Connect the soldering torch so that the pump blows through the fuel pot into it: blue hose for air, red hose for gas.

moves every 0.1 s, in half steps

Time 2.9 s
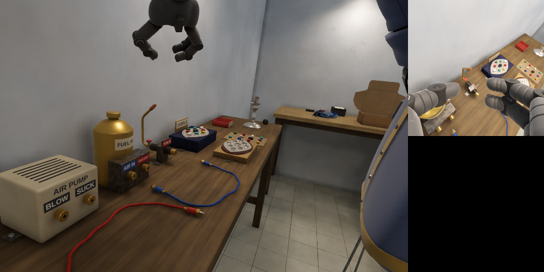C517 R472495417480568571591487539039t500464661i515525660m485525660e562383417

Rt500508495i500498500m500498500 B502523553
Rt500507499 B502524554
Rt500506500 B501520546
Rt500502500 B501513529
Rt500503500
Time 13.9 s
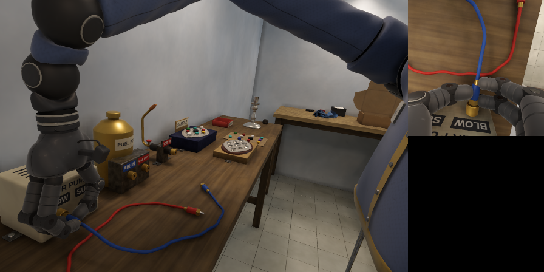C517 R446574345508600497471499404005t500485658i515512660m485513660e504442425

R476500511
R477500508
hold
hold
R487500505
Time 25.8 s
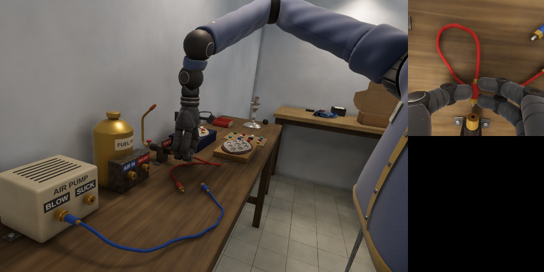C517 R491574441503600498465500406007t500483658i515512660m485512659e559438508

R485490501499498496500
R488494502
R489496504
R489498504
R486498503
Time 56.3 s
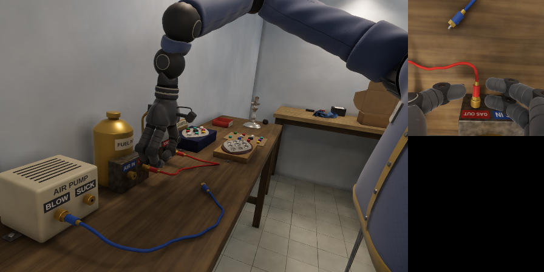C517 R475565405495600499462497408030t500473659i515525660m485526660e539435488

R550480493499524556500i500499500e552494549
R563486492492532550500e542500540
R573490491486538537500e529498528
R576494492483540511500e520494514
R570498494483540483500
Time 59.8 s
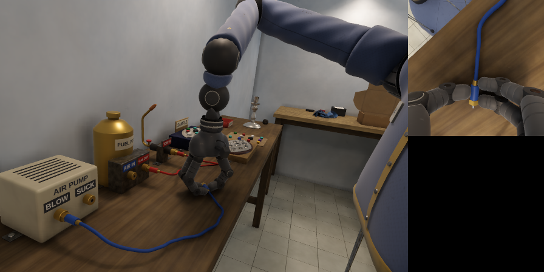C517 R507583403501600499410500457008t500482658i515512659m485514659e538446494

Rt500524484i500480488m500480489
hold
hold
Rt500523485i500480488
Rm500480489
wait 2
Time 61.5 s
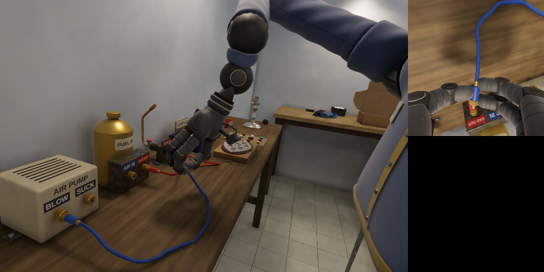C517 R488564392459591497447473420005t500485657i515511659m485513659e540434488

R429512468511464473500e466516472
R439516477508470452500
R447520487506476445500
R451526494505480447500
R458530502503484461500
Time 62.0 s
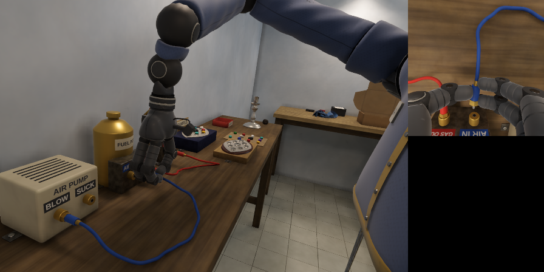C517 R474570388500600497463497407005t500485657i515511659m485513659e528438476

R468530505500490477500
R485518505501494491500
R496506501
R501496497501500502500
hold
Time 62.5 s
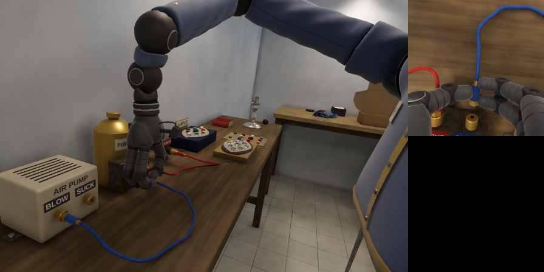C517 R471574389507600497466500406005t500485657i515511659m485513659e523442472

hold
R494498500
R491498503499500498500e499498496
R489498504e495502493
R490496501e497504497
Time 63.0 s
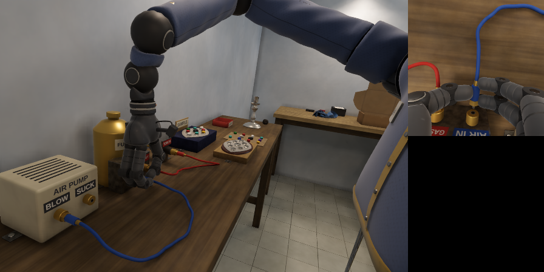C517 R469574390508600497466500406005t500485657i515511659m485513659e523441471

R490498501
R488498502
R487498505
R485498505500498500500
R483496506
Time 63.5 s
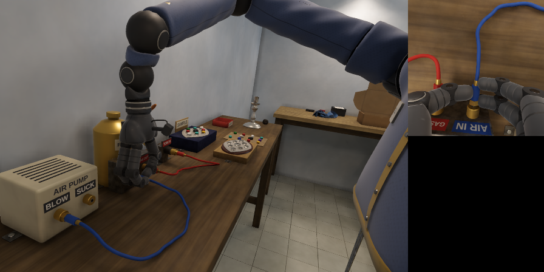C517 R466574391508600497467500406005t500485657i515512659m485513659e522442471

R481498507500498500500
R477498508500498500500
R477498508
hold
Rt500523485i500478487m500479488
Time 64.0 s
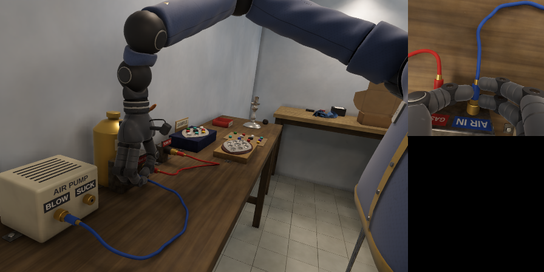C517 R465574392508600497469500405005t500485657i515512660m485513660e522442471

hold
hold
R488498502
R496498499
R499498498
R501498497
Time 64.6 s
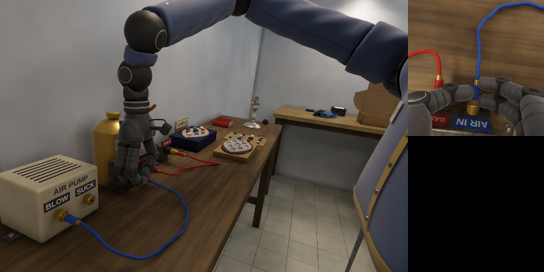C517 R465574392508600497468500405005t500485657i515512661m485513660e522442471

R501498497
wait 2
Rt500521487i500481488m500481489
R499498498t500510494i500492493m500492494
Rt500496500i500505498m500504499
R501492497t500496502i500505500m500504500
R507468495501500504500t500487502i500514500m500513500e511478502
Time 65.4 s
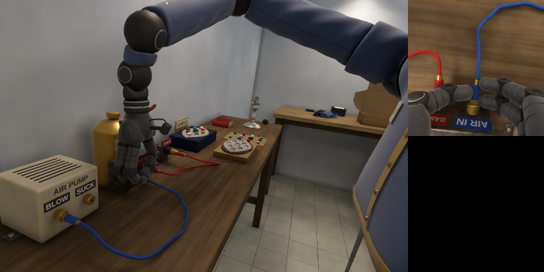C517 R465573392508600497468499405010t500483657i515515659m485516660e522442471

R514442493500500511500t500477503i500522501m500521500e528460513
R520436491499502528500t500479507i500523509m500523509e548458540
R521446493498504547500t500486508e560468561
R523454494496504561500m500507507e564476566
R526452491495502563500e559480559
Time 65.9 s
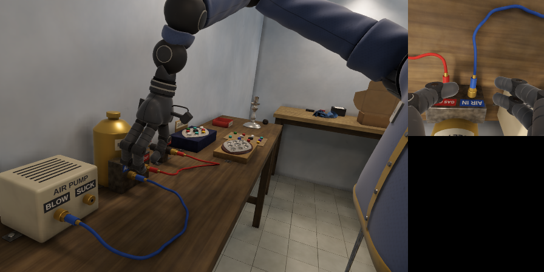C517 R469560391477597496468489406060t500459666i515541668m485541668e535431481

R535436485495504551500e554470538
R542418481496504536500e549454519
R549404476496504518500e553438505
R553402475498506505500e551434499
R544416480t500499500e545444496
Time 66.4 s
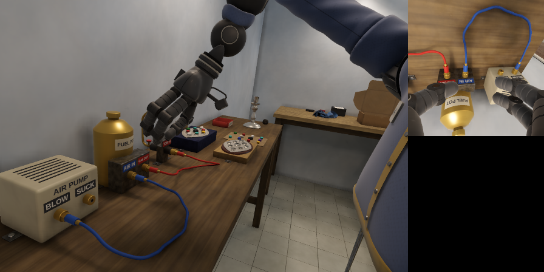C517 R479538386450586494469476408060t500459667i515541669m485540669e549417484

R533438484499502498500e538460499
R518468491e522480503
hold
R499498498
hold
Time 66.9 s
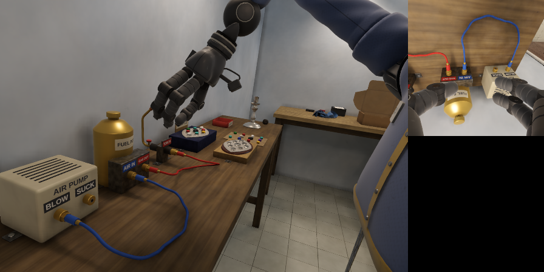C517 R484530385450587494468476408060t500458667i515541669m485540669e554411483

hold
hold
hold
hold
hold
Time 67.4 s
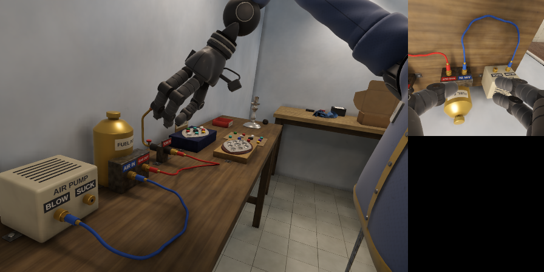C517 R484530384451587494468476408060t500458667i515541669m485540669e554411483

hold
hold
hold
hold
hold
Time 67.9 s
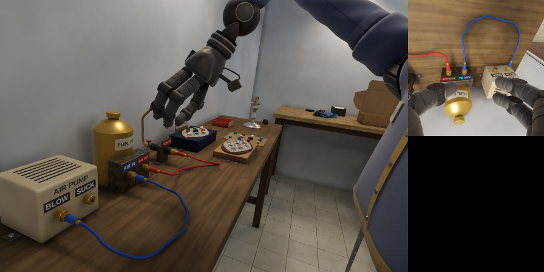C517 R484530384451587494468476408060t500458667i515541669m485540669e554411483

done
